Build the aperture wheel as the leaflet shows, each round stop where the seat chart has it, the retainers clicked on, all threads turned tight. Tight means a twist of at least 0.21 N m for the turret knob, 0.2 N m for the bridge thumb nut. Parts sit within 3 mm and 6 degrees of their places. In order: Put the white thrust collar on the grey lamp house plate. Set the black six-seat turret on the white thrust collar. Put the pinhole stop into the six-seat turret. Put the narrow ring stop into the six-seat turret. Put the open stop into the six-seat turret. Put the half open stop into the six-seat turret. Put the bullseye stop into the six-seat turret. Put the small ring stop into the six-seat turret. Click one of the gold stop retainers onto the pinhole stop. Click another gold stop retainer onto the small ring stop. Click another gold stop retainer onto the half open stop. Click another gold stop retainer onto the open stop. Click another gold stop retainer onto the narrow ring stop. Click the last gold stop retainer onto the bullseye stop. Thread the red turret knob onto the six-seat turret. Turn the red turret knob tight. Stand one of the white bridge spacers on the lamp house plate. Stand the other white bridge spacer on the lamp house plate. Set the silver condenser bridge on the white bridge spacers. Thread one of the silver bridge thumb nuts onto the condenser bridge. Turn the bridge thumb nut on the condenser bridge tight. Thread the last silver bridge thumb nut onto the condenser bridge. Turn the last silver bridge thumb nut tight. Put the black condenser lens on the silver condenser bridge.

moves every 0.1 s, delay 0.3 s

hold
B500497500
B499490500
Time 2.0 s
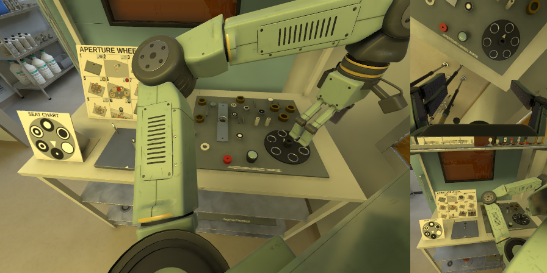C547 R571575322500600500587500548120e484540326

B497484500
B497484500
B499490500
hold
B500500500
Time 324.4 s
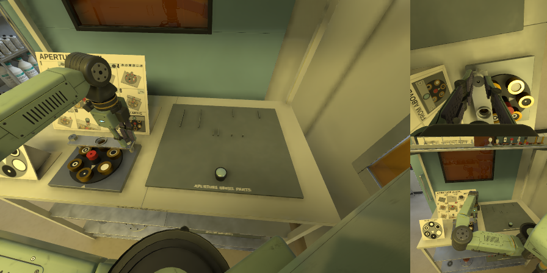C547 R434609345500600500457500410023e408559259

R501500499500555499500e500500499
R500500499500556499500
R500500499500556500500
R500500499500555500500e500501501
R500500498499556500500e501494499
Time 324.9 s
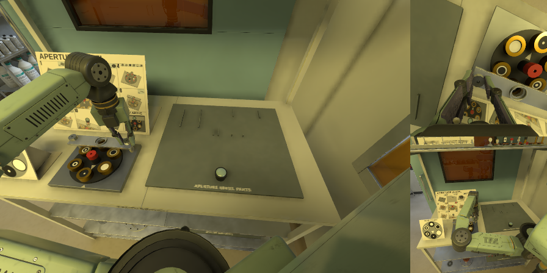C547 R434609345500600501400500493023e407562259

R500500498500556500500
R500500498500555500500e499505500
R500500498500556501500e501494499
R499500498500555501500
R499500498500555501500
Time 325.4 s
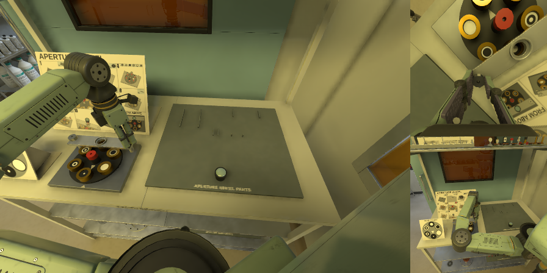C547 R435609345501600501443500582023e407564260

R499500499499556501500e500500501
R499500499499556501500e501492498
R499500499500544500500
R498500500500522500500
hold
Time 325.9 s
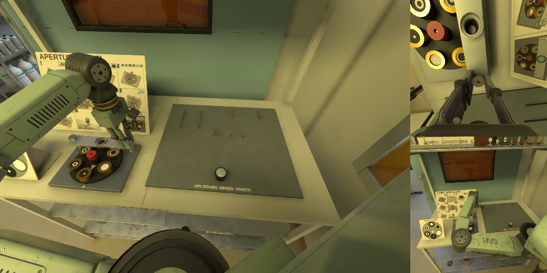C547 R435609345500600500541500591023e407563260

hold
R499500500500501501510
hold
hold
hold
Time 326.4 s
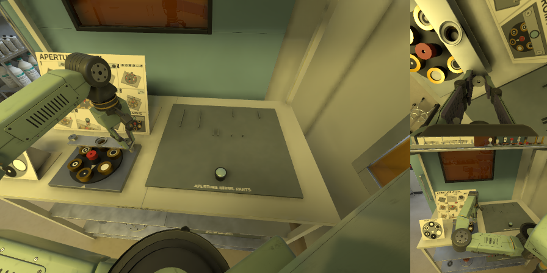C547 R435609344501600500557500582023e407563260

R500499500
R500491500
R500481500
R502470499
R506466498500500500519
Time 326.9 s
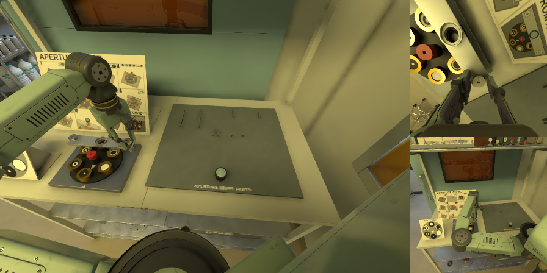C547 R435608344500600500557500582033e407562260

R517471494
R528483491
R538497488500501500500
R545506486
R549511485500502499500e503495506
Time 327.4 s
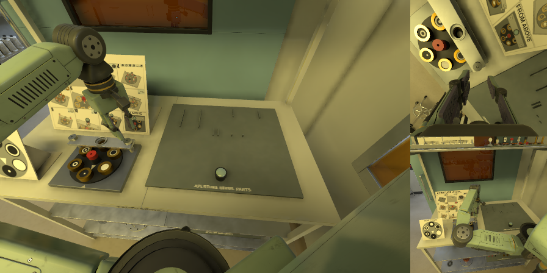C547 R441594342500600500557500582044e409554261

R549511485500502499500
R548511485500502499500
R548511485500502499500
R549512485499502499500
R548511485499502499500
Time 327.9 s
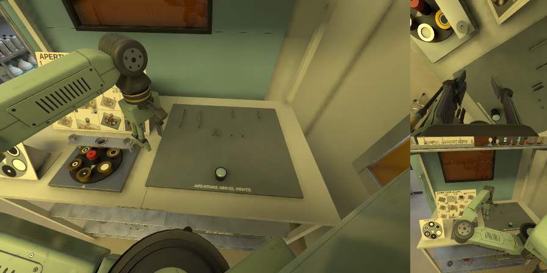C547 R467598334500600501560500580052e411551265

R549512485500502499500
R548511485500502499500
R548511485e515505538
R547511485500502499500e518508541
R541510487e519501534
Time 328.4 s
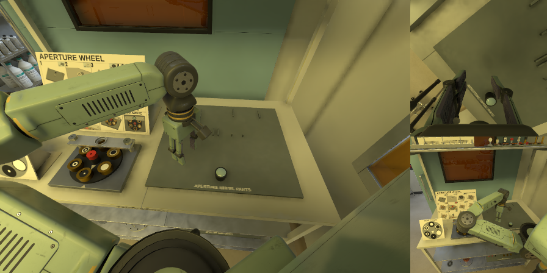C547 R493604326500600500563500578052e417547278

R534508489500502500500
R524505493
R516504496500501499500e509507516
R508502498e503511510
hold
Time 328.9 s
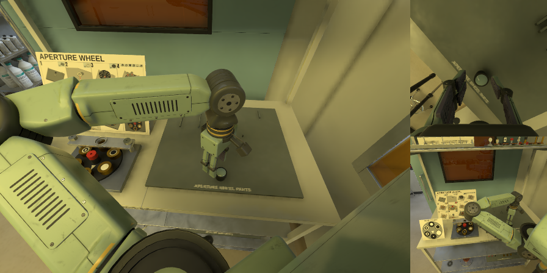C547 R513609320499600501565500576052e427546296

hold
R499509500
R499519500
R500522500
R500520500
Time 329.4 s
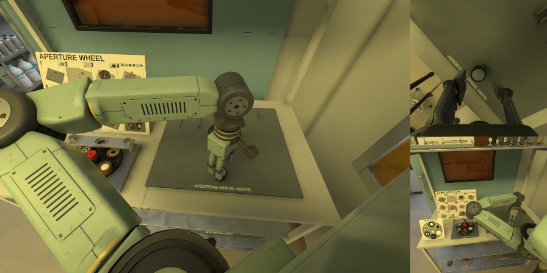C547 R515611320500600501565499576052e427550298

R500512500
R500505500
hold
R500501500
R500500500500500500477
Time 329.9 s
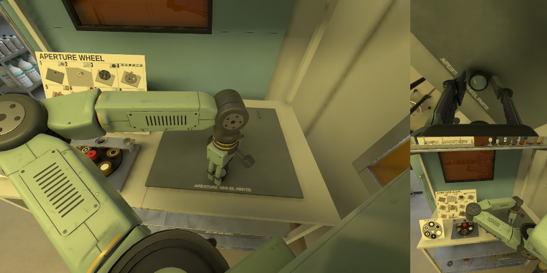C547 R515619319500600500565500576052e427553300

hold
hold
hold
hold
hold
hold
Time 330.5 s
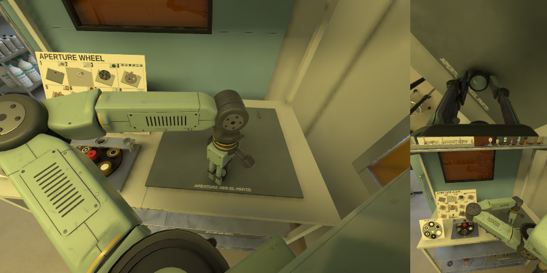C547 R515619319500600500565500576039e427553300

hold
hold
hold
R497491501
R493482502
